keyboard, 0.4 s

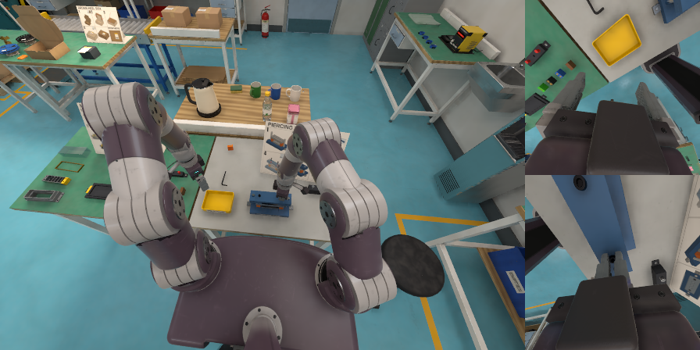R 93 790 385, 0 100 0, 26 0 97, 12. L -263 652 396, 1 100 -1, 63 -1 -77, 94. Base. Camera 914, 0 84 54, 100 0 0

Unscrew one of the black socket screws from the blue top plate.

R> s1 q45 x12
